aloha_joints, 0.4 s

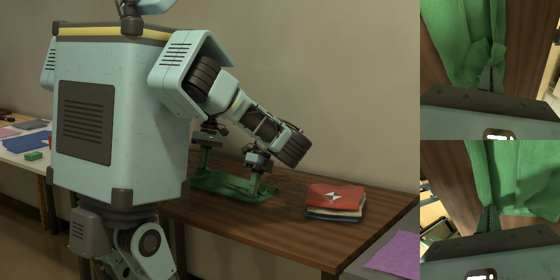R joints 57 24 -65 83 70 -103 -38, 375 -141 817, -42 0 -91, 91 1 -42, 3. L joints 75 24 -85 82 -97 90 -53, 417 116 852, -32 -1 -95, -89 34 29, 3. Torso joints 504. Base. Camera -862 -1069 1408, 72 65 -26, 66 -75 -5
[1.307, 0.422, -1.490, 1.427, -1.685, 1.567, -0.921, 0.03, 0.987, 0.424, -1.139, 1.451, 1.223, -1.802, -0.662, 0.03, 0.504, 0.000, 0.000, 0.000]

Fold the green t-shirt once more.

[1.295, 0.316, -1.499, 1.159, -1.643, 1.584, -1.210, 0.00, 1.012, 0.366, -1.145, 1.299, 1.255, -1.830, -0.733, 0.04, 0.504, 0.000, 0.000, 0.000]
